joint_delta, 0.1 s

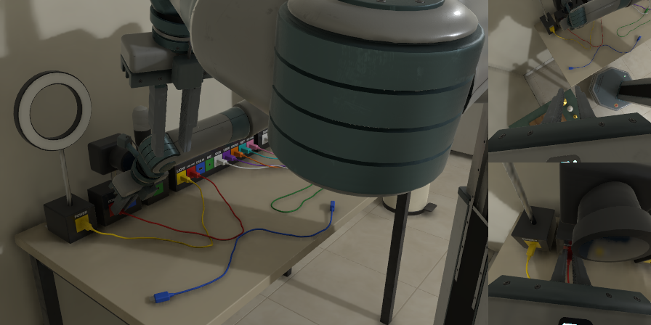R joints 34 17 -52 74 -5 -80 85, 718 -246 811, 51 -42 -75, -64 -77 0, 13. L joints 80 56 -75 130 87 -79 10, 505 196 1162, 16 -31 -94, -89 -46 0, 28. Torso joints 876. Base. Camera 397 848 1425, 1 -91 -41, -100 -1 0

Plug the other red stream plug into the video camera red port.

R510500503471498524497487 L500496499495500499499500
